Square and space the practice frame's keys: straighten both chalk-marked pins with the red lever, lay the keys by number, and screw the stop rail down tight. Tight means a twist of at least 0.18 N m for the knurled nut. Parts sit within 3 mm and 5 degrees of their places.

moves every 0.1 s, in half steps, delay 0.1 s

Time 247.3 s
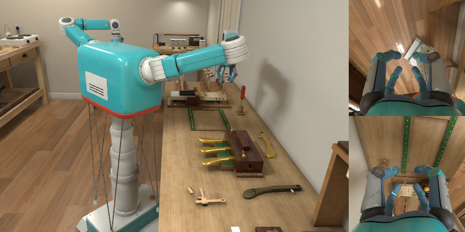C524 R568591591500600500422500562045t500471623i529500623m500529623r471500623e559541519 L404592710500600500587500550036t500525623i525500623m500476623r475500623e335541687

done
